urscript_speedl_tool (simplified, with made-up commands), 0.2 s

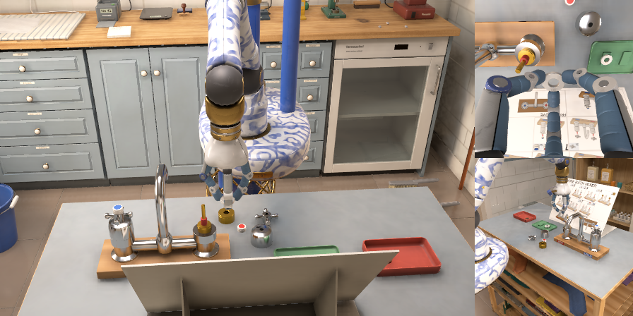R -26 605 861, 1 100 -1, 89 -1 -45, 25, tips 0 -21 145, 17 10 146, -17 10 145. Base. Camera 1616, 0 51 86, 100 1 0

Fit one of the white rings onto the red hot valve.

speedl(in_tool([-0.062, -0.160, -0.026, 0.00, 0.00, 0.00]), a=5)
rq_move(238)
set_thumb([0.000, 0.000, 0.000])
set_index([0.005, 0.002, 0.002])
set_middle([0.000, 0.000, 0.000])
set_base([0.000, 0.000, 0.00])
